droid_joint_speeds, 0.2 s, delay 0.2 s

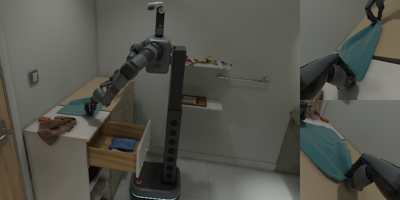R joints 51 53 -99 111 -5 -54 103, 497 -69 988, 13 4 -99, 96 22 14, 2, tips 16 32 125, 24 50 125, 6 51 126, -13 48 121. L joints 36 77 -86 101 -10 -6 82, 498 255 969, 7 -4 -100, -82 57 -8, 0, tips 16 -43 122, 24 -49 125, 6 -49 125, -13 -48 121. Torso joints 885. Base. Camera -31 1776 1735, 6 -92 -38, -99 -9 5

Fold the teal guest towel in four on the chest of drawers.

[0.00, 0.00, 0.00, 0.00, 0.00, 0.00, 0.00, 1.00, 0.000, 0.000, 0.000, 0.000, 0.000, 0.000, 0.000, 0.000, 0.000, 0.000, 0.000, 0.000, 0.11, 0.08, -0.08, 0.09, 0.05, -0.01, 0.01, 1.00, 0.000, 0.000, 0.000, 0.000, 0.000, 0.000, 0.000, 0.000, 0.000, 0.000, 0.000, 0.000, 0.000, 0.000, 0.000, 0.00]
